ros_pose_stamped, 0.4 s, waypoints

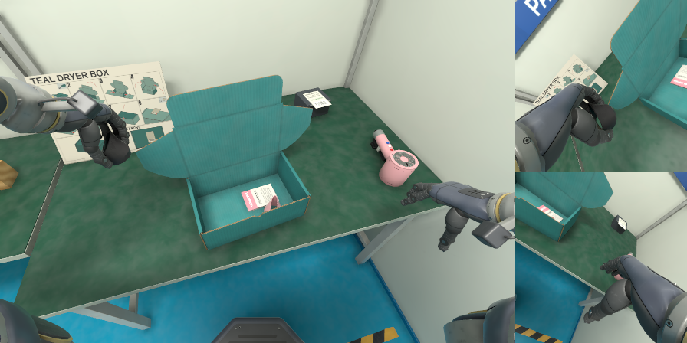R 335 -357 193, 0 0 -100, 97 26 0, 94, tips 15 -8 124, 21 101 126, 4 101 125, -13 102 121, -28 101 104. L 441 295 301, 0 0 -100, -100 4 0, 52, tips 15 -13 124, 21 -80 125, 4 -81 125, -12 -74 121, -27 -76 109. Base. Head 0 50. Camera 109 0 634, 64 0 -77, 0 -100 0
right_pose: {position: {x: 0.3353, y: -0.3574, z: 0.1926}, orientation: {x: 0.610, y: 0.792, z: -0.001, w: 0.001}}
right_gripper: {position: 0.0941}
right_thumb: {thumb_x: 0.0151, thumb_y: -0.0079, thumb_z: 0.1243}
right_index: {index_x: 0.0214, index_y: 0.1012, index_z: 0.1257}
right_middle: {middle_x: 0.0039, middle_y: 0.1011, middle_z: 0.1249}
right_ring: {ring_x: -0.0126, ring_y: 0.1020, ring_z: 0.1213}
right_little: {little_x: -0.0280, little_y: 0.1010, little_z: 0.1042}
left_pose: {position: {x: 0.4408, y: 0.2947, z: 0.3014}, orientation: {x: -0.692, y: 0.722, z: 0.002, w: 0.001}}
left_gripper: {position: 0.0523}
left_thumb: {thumb_x: 0.0149, thumb_y: -0.0131, thumb_z: 0.1242}
left_index: {index_x: 0.0215, index_y: -0.0795, index_z: 0.1254}
left_middle: {middle_x: 0.0043, middle_y: -0.0813, middle_z: 0.1254}
left_ring: {ring_x: -0.0123, ring_y: -0.0739, ring_z: 0.1214}
left_little: {little_x: -0.0271, little_y: -0.0761, little_z: 0.1092}
base: {forward: 0.0000, left: 0.0000, turn_left: 0.000}
head: {pan: 0.000, tilt: 0.879}

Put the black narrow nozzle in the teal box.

right_pose: {position: {x: 0.3353, y: -0.3572, z: 0.1924}, orientation: {x: 0.610, y: 0.792, z: -0.001, w: 0.001}}
right_gripper: {position: 0.0942}
right_thumb: {thumb_x: 0.0151, thumb_y: -0.0080, thumb_z: 0.1245}
right_index: {index_x: 0.0214, index_y: 0.1019, index_z: 0.1253}
right_ring: {ring_x: -0.0125, ring_y: 0.1023, ring_z: 0.1212}
right_little: {little_x: -0.0282, little_y: 0.1008, little_z: 0.1043}
left_pose: {position: {x: 0.4371, y: 0.2253, z: 0.2710}, orientation: {x: -0.574, y: 0.819, z: 0.001, w: -0.001}}
left_gripper: {position: 0.0378}
left_thumb: {thumb_x: 0.0169, thumb_y: -0.0251, thumb_z: 0.1232}
left_index: {index_x: 0.0211, index_y: -0.0733, index_z: 0.1247}
left_middle: {middle_x: 0.0046, middle_y: -0.0754, middle_z: 0.1244}
left_ring: {ring_x: -0.0124, ring_y: -0.0738, ring_z: 0.1214}
left_little: {little_x: -0.0271, little_y: -0.0759, little_z: 0.1092}
base: {forward: 0.0000, left: -0.0001, turn_left: 0.000}
head: {pan: -0.003, tilt: 0.879}
